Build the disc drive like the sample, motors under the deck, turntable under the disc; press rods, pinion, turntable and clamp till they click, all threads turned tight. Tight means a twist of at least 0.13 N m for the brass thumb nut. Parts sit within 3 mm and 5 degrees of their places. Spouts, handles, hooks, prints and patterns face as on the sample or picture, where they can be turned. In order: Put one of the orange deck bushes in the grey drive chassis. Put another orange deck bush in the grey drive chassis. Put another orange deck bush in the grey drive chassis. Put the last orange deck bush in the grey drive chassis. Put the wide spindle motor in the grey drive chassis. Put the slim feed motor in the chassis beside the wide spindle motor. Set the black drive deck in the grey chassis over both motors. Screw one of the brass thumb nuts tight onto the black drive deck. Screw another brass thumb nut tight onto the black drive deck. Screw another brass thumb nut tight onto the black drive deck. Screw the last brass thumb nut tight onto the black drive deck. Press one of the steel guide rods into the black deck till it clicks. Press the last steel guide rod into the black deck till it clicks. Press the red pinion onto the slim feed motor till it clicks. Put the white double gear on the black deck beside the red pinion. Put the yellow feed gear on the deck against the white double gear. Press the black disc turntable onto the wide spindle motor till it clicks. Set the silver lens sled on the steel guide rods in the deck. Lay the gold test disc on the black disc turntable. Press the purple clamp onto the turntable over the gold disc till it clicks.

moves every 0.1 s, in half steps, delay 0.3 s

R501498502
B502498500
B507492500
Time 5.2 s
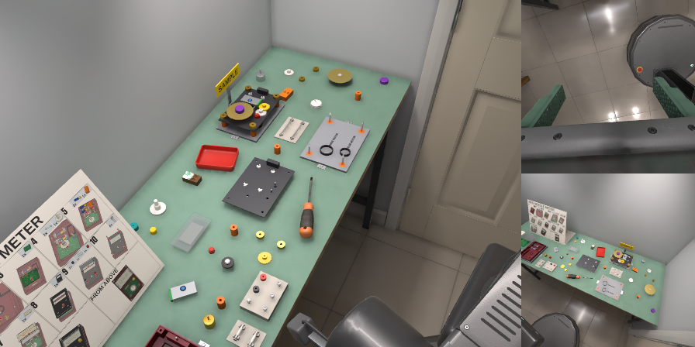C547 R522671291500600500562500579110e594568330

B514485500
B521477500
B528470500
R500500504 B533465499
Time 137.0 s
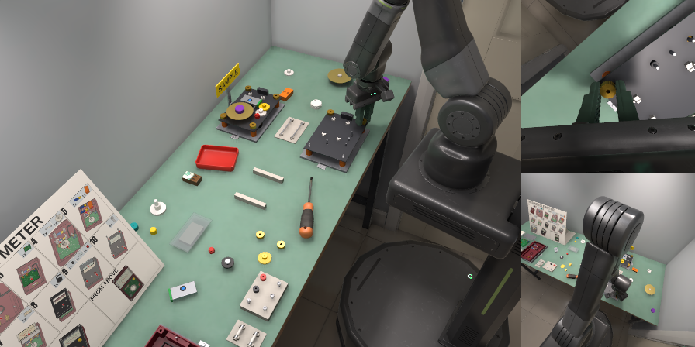C547 R565729503500600500404500471018e566580481

R501498497500610500500
R501498497500608500500
R501498497498608501500
R501498497498610501500
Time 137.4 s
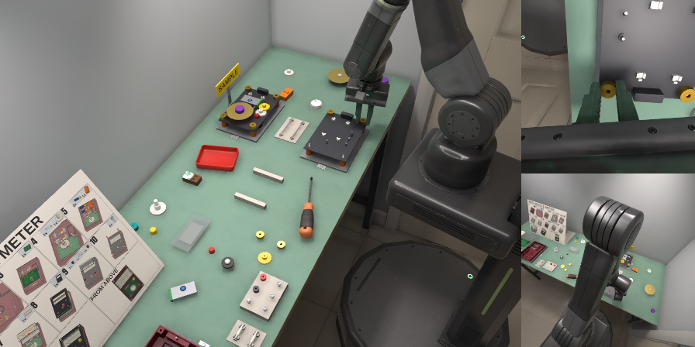C547 R565729503500600500414500552018e566580481

R501498497500610500500
R501498497500608500500
R501498497500608500500
R501498497500610500500
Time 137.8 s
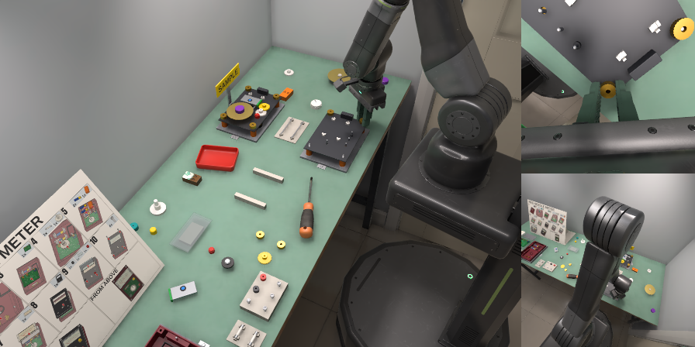C547 R565729503500600500480500598018e566580481

R501498497500610500500
R501498497500610500500
R501498497500610500500
R501498497500608500500
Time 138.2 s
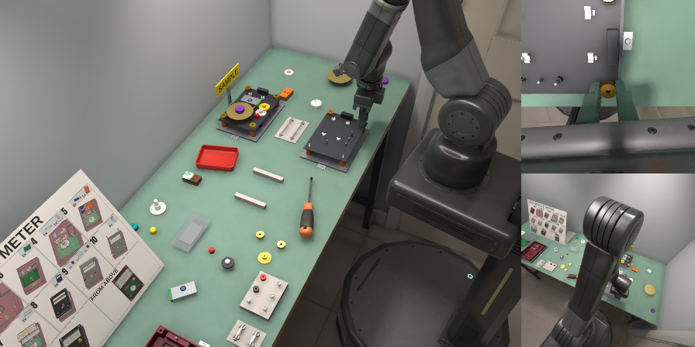C547 R565729503500600500559500581018e566580481

R501498497500608500500
R501498497500610500500
R501498497500610500500
R502498499500610500500
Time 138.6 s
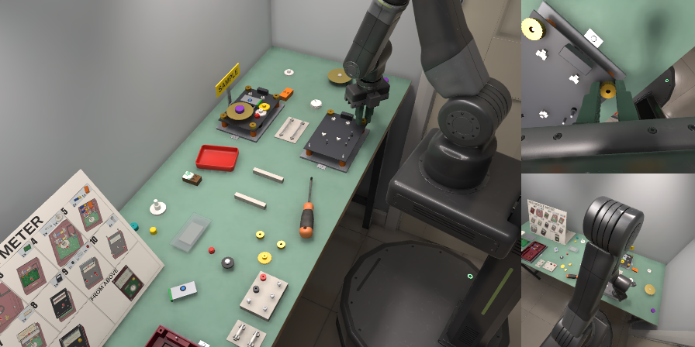C547 R565729503500600500599500512018e566580481

R502498499500610500500
R501498497500608500500
R501498497500608500500
R501498497500610500500
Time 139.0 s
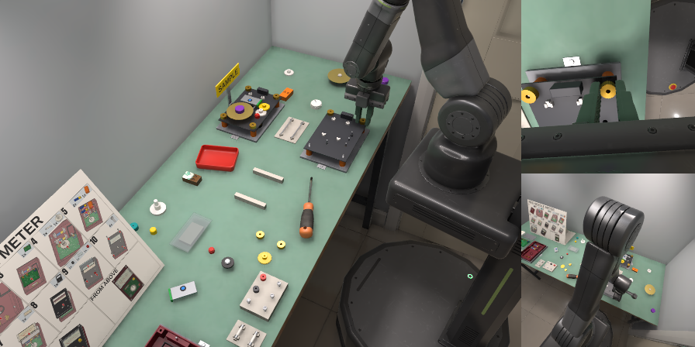C547 R565729503500600500575500434018e566580481

R501498497500610500500
R501498497500608500500
R501498497500602500500
R501498497500564500500
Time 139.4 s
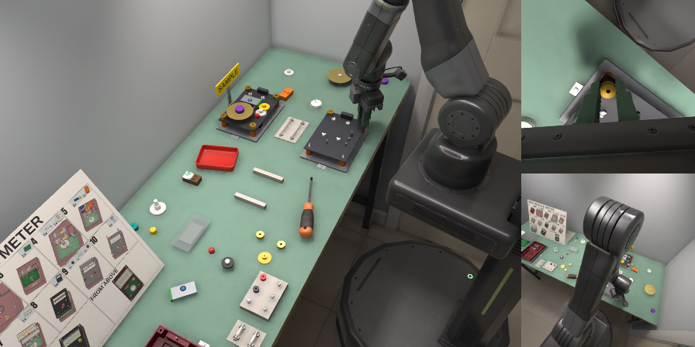C547 R565729503500600500503500400018e566580481

hold
hold
R501498497500500500500
hold
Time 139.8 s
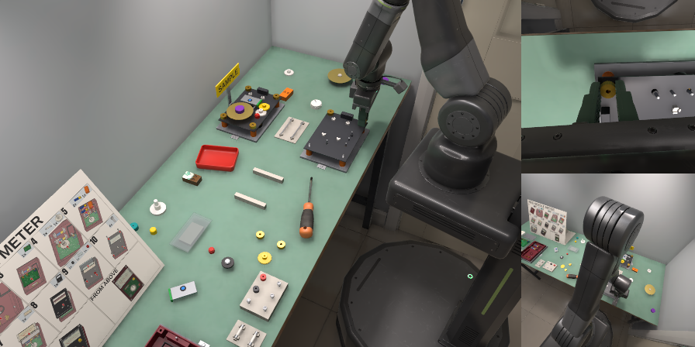C547 R565729503500600500456500410018e566580481

hold
R501498497500494500510
R501498497500482500505
R501498497500444500500
R501498497500408500500
R501498497500392500500
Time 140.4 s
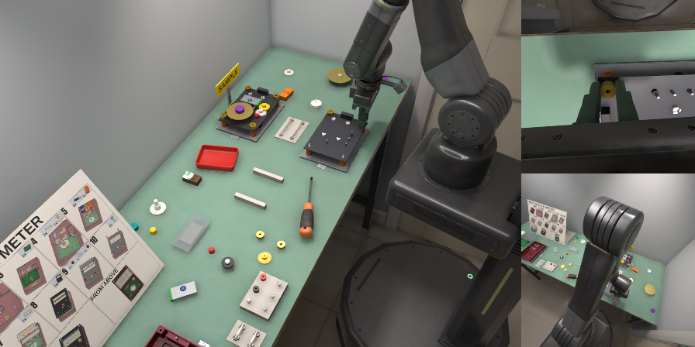C547 R565729503500600500460500408018e566580481

R500498500500390500500
R500500500500390500500
R502500499500392500500
R502500499500392500500
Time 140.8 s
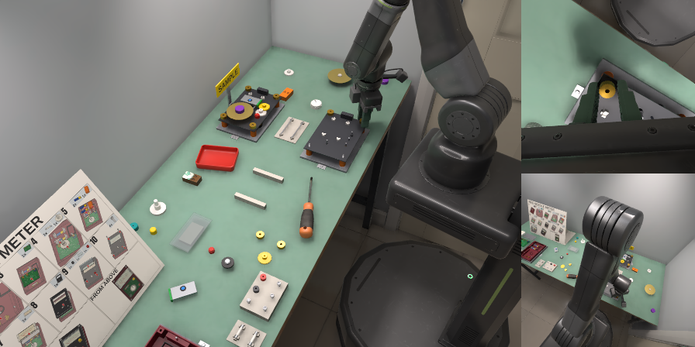C547 R565729503500600500534500406023e566580481

R500498500500390500500
R500498500500390500500
R502500499500392500500
R502500499500392500500
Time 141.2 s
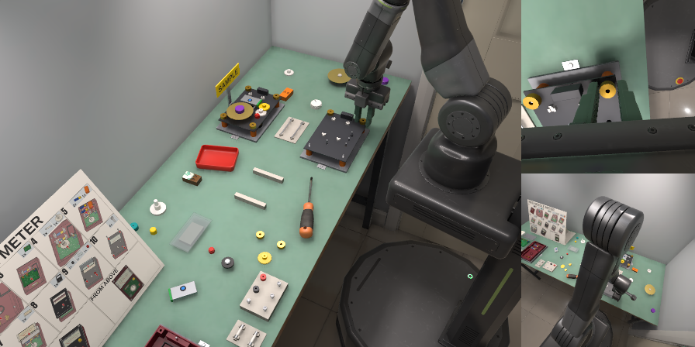C547 R565729503500600500592500461023e566580481

R501500497500392500500
R499498498500392500500
R500498500500390500500
R502500499500390500500
